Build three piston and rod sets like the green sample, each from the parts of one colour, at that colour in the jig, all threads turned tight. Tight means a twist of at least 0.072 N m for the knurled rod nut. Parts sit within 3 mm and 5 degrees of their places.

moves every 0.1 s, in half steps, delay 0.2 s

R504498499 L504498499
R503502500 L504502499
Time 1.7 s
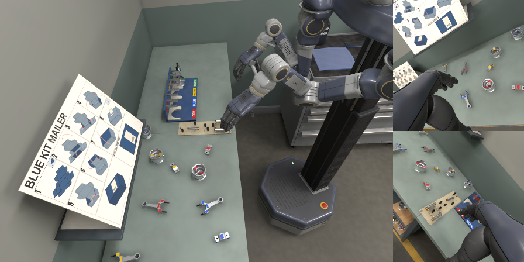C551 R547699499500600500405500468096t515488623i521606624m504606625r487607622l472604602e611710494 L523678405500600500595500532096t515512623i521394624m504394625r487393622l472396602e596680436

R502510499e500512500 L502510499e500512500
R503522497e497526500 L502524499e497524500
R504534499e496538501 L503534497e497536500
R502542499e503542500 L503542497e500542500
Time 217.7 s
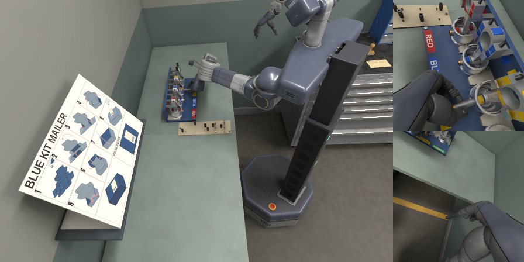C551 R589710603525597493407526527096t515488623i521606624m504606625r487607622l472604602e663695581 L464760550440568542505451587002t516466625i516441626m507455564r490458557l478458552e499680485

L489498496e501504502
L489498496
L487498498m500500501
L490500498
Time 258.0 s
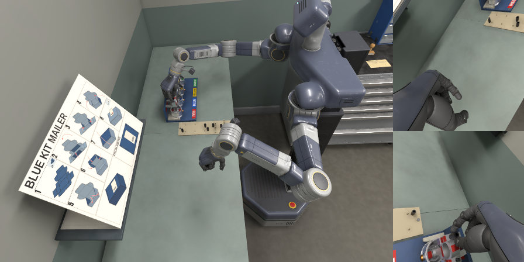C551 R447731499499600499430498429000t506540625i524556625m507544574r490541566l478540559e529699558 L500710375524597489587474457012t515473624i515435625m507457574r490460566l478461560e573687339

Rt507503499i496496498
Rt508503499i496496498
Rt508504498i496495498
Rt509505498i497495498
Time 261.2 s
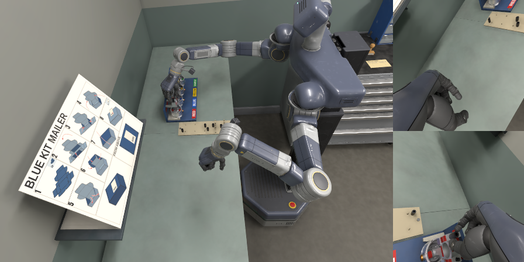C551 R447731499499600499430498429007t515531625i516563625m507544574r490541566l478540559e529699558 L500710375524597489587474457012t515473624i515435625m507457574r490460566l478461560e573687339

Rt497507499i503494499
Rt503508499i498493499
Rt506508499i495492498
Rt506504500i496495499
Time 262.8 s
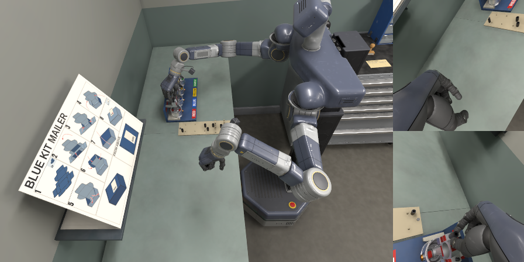C551 R447731499499600499430498429001t514535625i516559626m507544574r490541566l478540559e529699559 L500710375524597489587474457012t515473624i515435625m507457574r490460566l478461560e573687339

Rt492499500i506501500
Rt488503500i510497500
Rt489506500i511495500
Rt495507499i506494499
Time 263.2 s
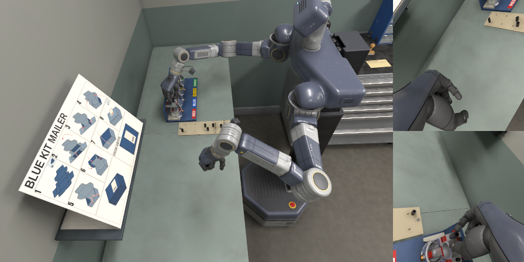C551 R447731499499600499430498429007t513531625i518564626m507544574r490541566l478540559e529699558 L500710375524597489587474457012t515473624i515435625m507457574r490460566l478461560e573687339

Rt501508499i500493499
Rt506508499i496492498
Rt506507499i495493498
Rt506503500i497496499
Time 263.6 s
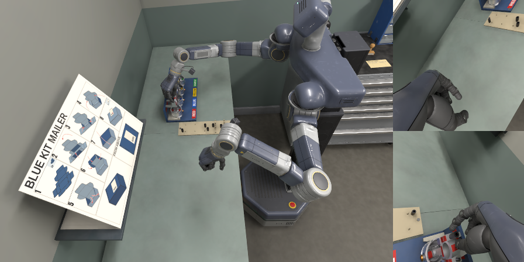C551 R447731499499600499430498429000t504538624i527557625m507544574r490541566l478540559e529699558 L500710375524597489587474457012t515473624i515435625m507457574r490460566l478461560e573687339

Rt506503500i497496499
Rt507502500i497496499
Rt507503499i496496498
Rt508503499i496496498
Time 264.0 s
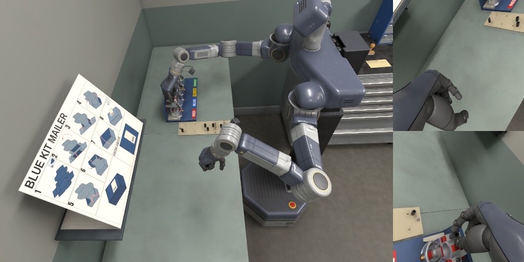C551 R447731499499600499430498429000t507540624i524556625m507544574r490541566l478540559e529699558 L500710375524597489587474457012t515473624i515435625m507457574r490460566l478461560e573687339

Rt508504498i496495497
Rt508505498i496495498
Rt508506498
hold
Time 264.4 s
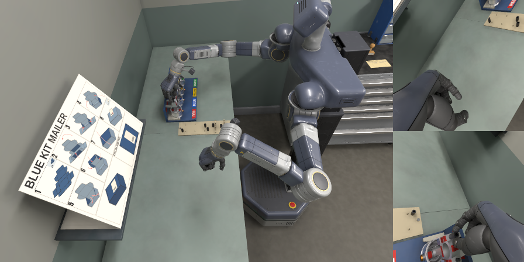C551 R447731499499600499430498429000t510537625i519558625m507544574r490541566l478540559e529699558 L500710375524597489587474457012t515473624i515435625m507457574r490460566l478461560e573687339

Rt503497500i499503500
Rt501495500i499505500
Rt500495500i500505500
Rt495498500i505502500
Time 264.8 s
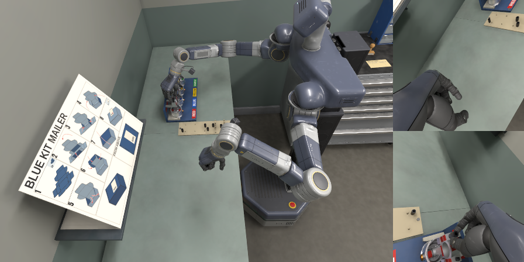C551 R447731499499600499430498429001t515535625i516559625m507544574r490541566l478540559e529699559 L500710375524597489587474457012t515473624i515435625m507457574r490460566l478461560e573687339

Rt490502500i509498500
Rt488505500i511495500
Rt492507500i508494500
Rt498507499i502494499
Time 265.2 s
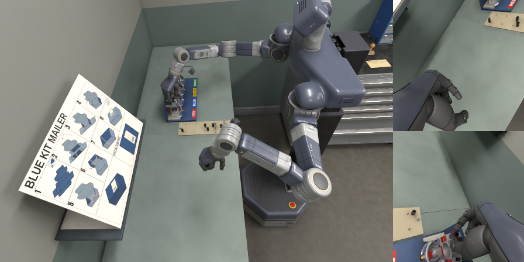C551 R447731499499600499430498429007t511532625i520563625m507544574r490541566l478540559e529699558 L500710375524597489587474457012t515473624i515435625m507457574r490460566l478461560e573687339

Rt504508499i497493498
Rt507508499i495492498
Rt506504500i496495499
Rt506503500i497496499
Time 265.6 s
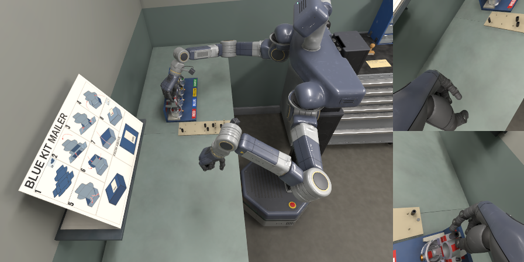C551 R447731499499600499430498429000t505540624i526556625m507544574r490541566l478540559e529699558 L500710375524597489587474457012t515473624i515435625m507457574r490460566l478461560e573687339

hold
Rt507503499i497496498
Rt508503499i496496498
Rt509503498i496496498
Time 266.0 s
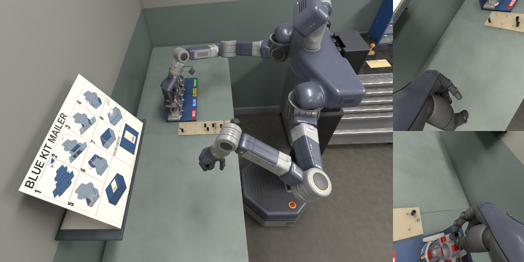C551 R447731499499600499430498429000t507540625i523556625m507544574r490541566l478540559e529699558 L500710375524597489587474457012t515473624i515435625m507457574r490460566l478461560e573687339

Rt509504498i496495498
hold
Rt507506498i498494498
Rt503499500i498502500
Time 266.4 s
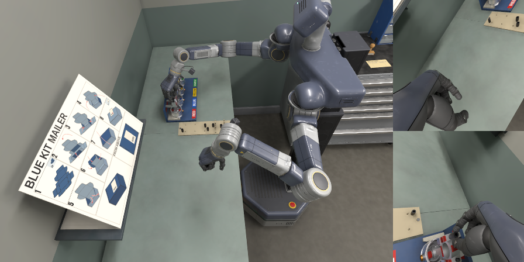C551 R447731499499600499430498429000t511537624i518558625m507544574r490541566l478540559e529699558 L500710375524597489587474457012t515473624i515435625m507457574r490460566l478461560e573687339

Rt503496500i499505500
Rt501496500i499505500
Rt498497500i503503500
Rt491500500i507500500
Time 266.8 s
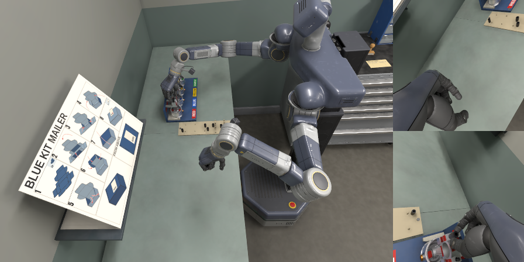C551 R447731499499600499430498429002t515535625i516560625m507544574r490541566l478540559e529699559 L500710375524597489587474457012t515473624i515435625m507457574r490460566l478461560e573687339

Rt488504500i511496500
Rt489506500i510495500
Rt496507500i505494500
Rt502507499i498493499
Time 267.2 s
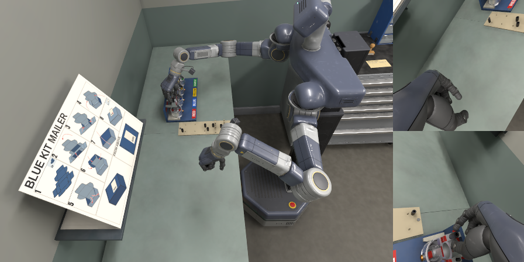C551 R447731499499600499430498429005t508532625i522562625m507544574r490541566l478540559e529699558 L500710375524597489587474457012t515473624i515435625m507457574r490460566l478461560e573687339

Rt506508499i495492498
Rt507505500
Rt506503500i497496499
hold
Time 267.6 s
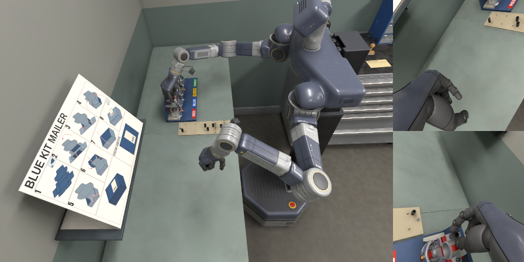C551 R447731499499600499430498429000t505540624i525555625m507544574r490541566l478540559e529699558 L500710375524597489587474457012t515473624i515435625m507457574r490460566l478461560e573687339

Rt507503499i497496498
Rt507503499i496496498
Rt508503499i496496498
Rt509504498i496495498
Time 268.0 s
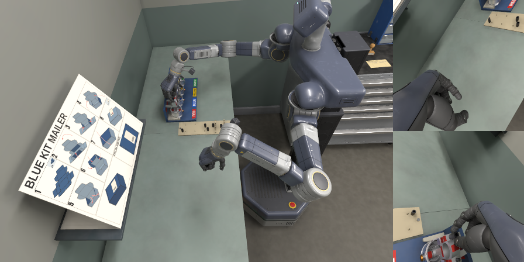C551 R447731499499600499430498429000t507540625i523556626m507544574r490541566l478540559e529699558 L500710375524597489587474457012t515473624i515435625m507457574r490460566l478461560e573687339

Ri496495498
Rt508506498
Rt504500500i498501500
Rt502497500i499504500
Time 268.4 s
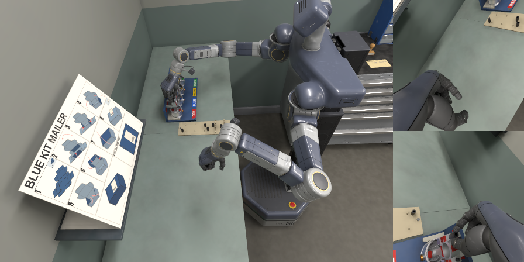C551 R447731499499600499430498429000t512536625i517558625m507544574r490541566l478540559e529699558 L500710375524597489587474457012t515473624i515435625m507457574r490460566l478461560e573687339

Rt502495500i500505500
Rt499496500i501504500
Rt494499500i506501500
Rt489503500i510498500
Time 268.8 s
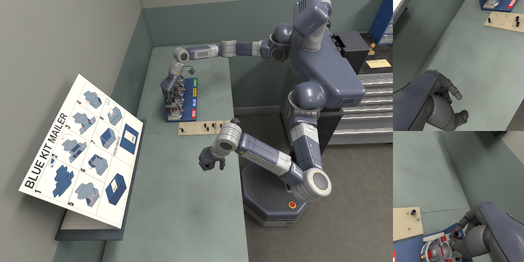C551 R447731499499600499430498429005t516533625i515562625m507544574r490541566l478540559e529699558 L500710375524597489587474457012t515473624i515435625m507457574r490460566l478461560e573687339

Rt488506500i510495500
Rt493507500i506494500
Rt500507499i501493499
Rt506508499i497492498
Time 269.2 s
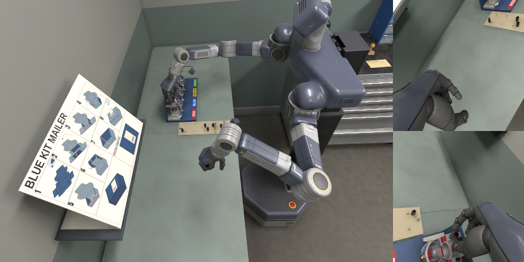C551 R447731499499600499430498429004t506533625i525561625m507544574r490541566l478540559e529699558 L500710375524597489587474457012t515473624i515435625m507457574r490460566l478461560e573687339

Rt507507499i496492498
Rt506503500i496495499
Ri497496499
Rt506503499i496496498
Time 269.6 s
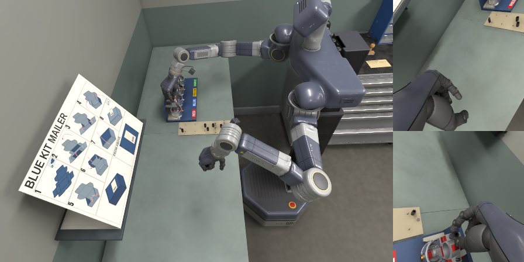C551 R447731499499600499430498429000t506541625i525555625m507544574r490541566l478540559e529699558 L500710375524597489587474457012t515473624i515435625m507457574r490460566l478461560e573687339

Rt507503499i496496498
Rt508503499i496496498
Rt508504498i496496498
Rt508505498i496495498
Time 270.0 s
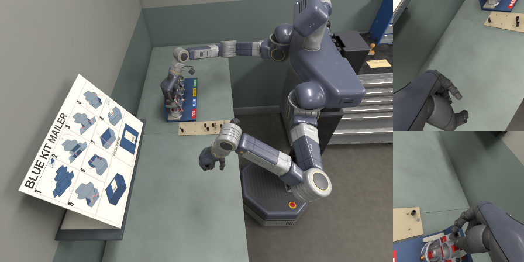C551 R447731499499600499430498429000t507539625i522557626m507544574r490541566l478540559e529699558 L500710375524597489587474457012t515473624i515435625m507457574r490460566l478461560e573687339

Rt508506498
hold
Rt503498500i499502500
Rt502495500i499505500
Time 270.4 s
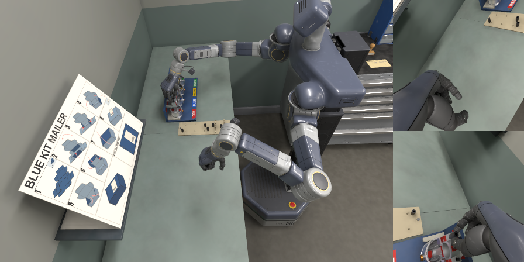C551 R447731499499600499430498429000t513536625i516559625m507544574r490541566l478540559e529699558 L500710375524597489587474457012t515473624i515435625m507457574r490460566l478461560e573687339

Rt501495500i500505500
Rt496497500i504503500
Rt491501500i509499500
Rt488505500i511496500
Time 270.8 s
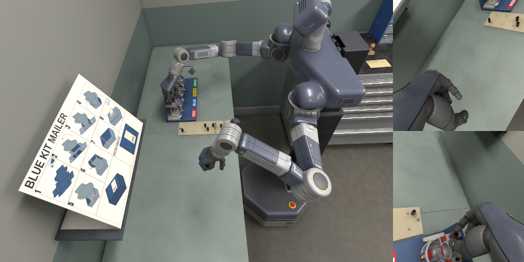C551 R447731499499600499430498429006t516532625i515562625m507544574r490541566l478540559e529699558 L500710375524597489587474457012t515473624i515435625m507457574r490460566l478461560e573687339

Rt491507500i508494500
Rt497507499i503494499
Rt503508499i498493499
Rt506508499i495492498
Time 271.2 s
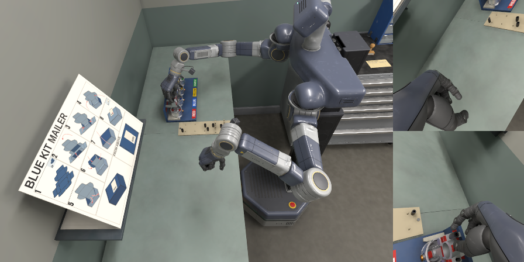C551 R447731499499600499430498429002t504534625i527560626m507544574r490541566l478540559e529699558 L500710375524597489587474457012t515473624i515435625m507457574r490460566l478461560e573687339

Rt506504500i496495499
Rt506503500
Ri497496498
Rt507503499i497496498
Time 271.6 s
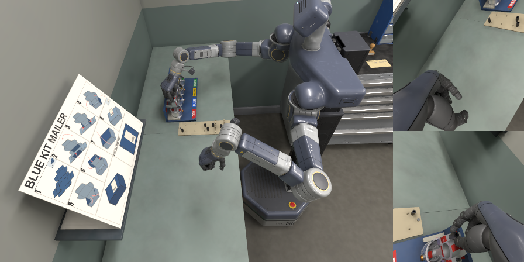C551 R447731499499600499430498429000t506540624i524556625m507544574r490541566l478540559e529699558 L500710375524597489587474457012t515473624i515435625m507457574r490460566l478461560e573687339

Rt507503499i496496498
Rt508503498i496496498
Rt509504498i496495498
Ri497494498
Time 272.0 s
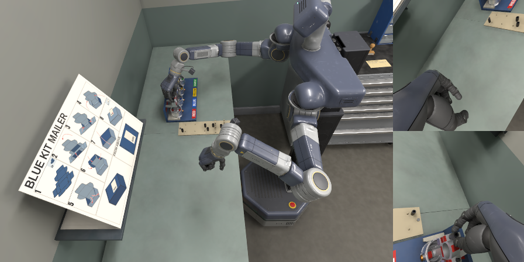C551 R447731499499600499430498429000t508538625i521557625m507544574r490541566l478540559e529699558 L500710375524597489587474457012t515473624i515435625m507457574r490460566l478461560e573687339

Ri498494498
Rt503499500i498501500
Rt502497500i499504500
Rt502496500i499505500
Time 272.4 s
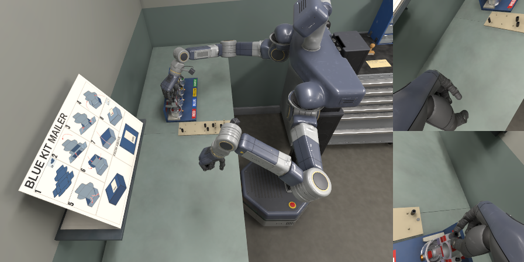C551 R447731499499600499430498429001t514536625i516559625m507544574r490541566l478540559e529699558 L500710375524597489587474457012t515473624i515435625m507457574r490460566l478461560e573687339

Rt499497500i502504500
Rt493499500i507501500
Rt489503500i511497500
Rt488506500i510495500
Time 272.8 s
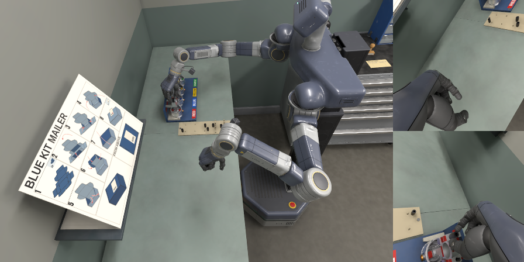C551 R447731499499600499430498429006t516532625i516563625m507544574r490541566l478540559e529699558 L500710375524597489587474457012t515473624i515435625m507457574r490460566l478461560e573687339

Rt494507500i505494500
Rt501507499i500493499
Rt506508499i496492498
Rt507507499i496493498
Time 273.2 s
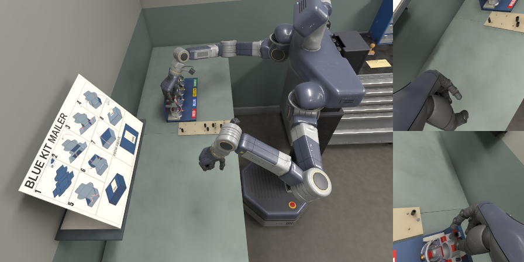C551 R447731499499600499430498429002t503535625i527560625m507544574r490541566l478540559e529699558 L500710375524597489587474457012t515473624i515435625m507457574r490460566l478461560e573687339

Rt506503500i497496499
Ri497496499
Rt506503499i496496498
Rt507503499i496496498
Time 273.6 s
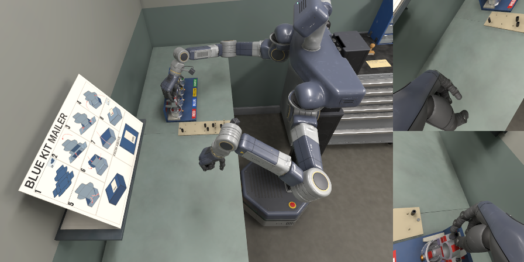C551 R447731499499600499430498429000t506540625i525555625m507544574r490541566l478540559e529699558 L500710375524597489587474457012t515473624i515435625m507457574r490460566l478461560e573687339

Rt508503499i496496498
R503500503t509504498i496496498
Rt509505498i496495498
hold
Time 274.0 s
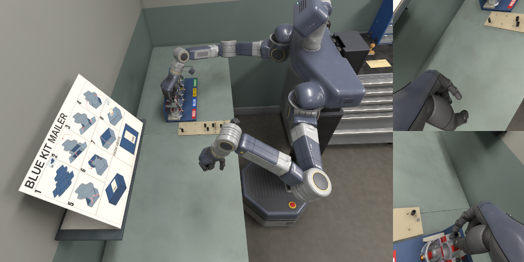C551 R447731499499600499430498429000t508538625i521558625m507544574r490541566l478540559e529699558 L500710375524597489587474457012t515473624i515435625m507457574r490460566l478461560e573687339

hold
Rt502497500i499502500
Rt502495500i499505500
Rt500495500i500505500
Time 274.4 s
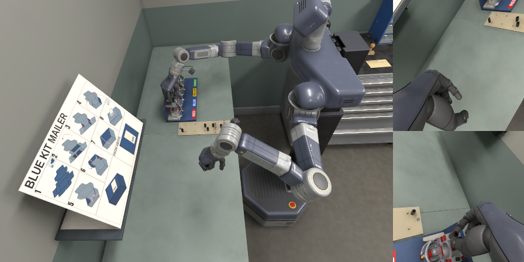C551 R447731499499600499430498429000t514536625i516559625m507544574r490541566l478540559e529699559 L500710375524597489587474457012t515473624i515435625m507457574r490460566l478461560e573687339

Rt495498500i504503500
Rt490502500i509499500
Rt488505500i511495500
Rt492507500i508494500
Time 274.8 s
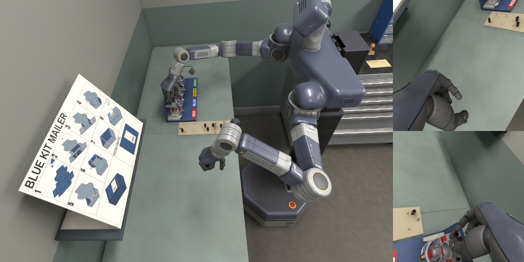C551 R447731499499600499430498429007t514531625i516564625m507544574r490541566l478540559e529699558 L500710375524597489587474457012t515473624i515435625m507457574r490460566l478461560e573687339

Rt498507499i502493499
Rt504508499i497492498
Rt507508499i495492498
Rt507504500i497495499
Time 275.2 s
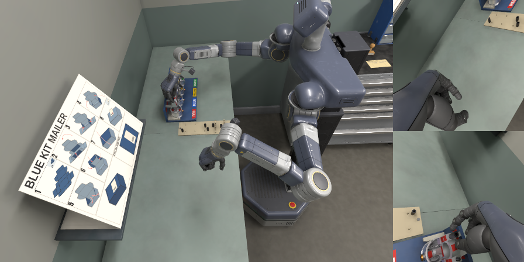C551 R447731499499600499430498429000t503537625i527558625m507544574r490541566l478540559e529699558 L500710375524597489587474457012t515473624i515435625m507457574r490460566l478461560e573687339

Ri497496499
Rt506502500
Rt507502499i497496498
Rt508503499i496496498
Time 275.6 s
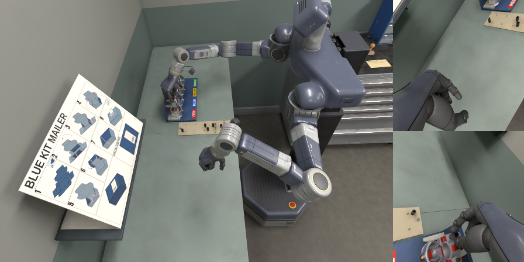C551 R447731499499600499430498429000t507540625i524556625m507544574r490541566l478540559e529699558 L500710375524597489587474457012t515473624i515435625m507457574r490460566l478461560e573687339

Rt508503499i495496498
Rt508504498
Rt508505498i497494498
hold
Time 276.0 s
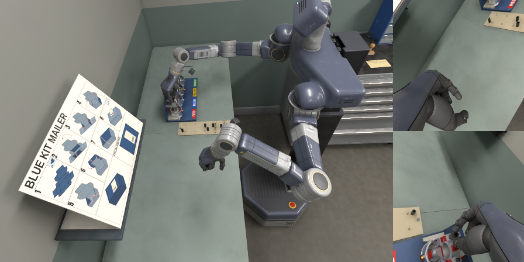C551 R447731499499600499430498429000t510537625i520558625m507544574r490541566l478540559e529699558 L500710375524597489587474457012t515473624i515435625m507457574r490460566l478461560e573687339

Rt503499500i498501500
Rt502496500i499504500
Rt501495500i499505500
Rt498497500i503504500
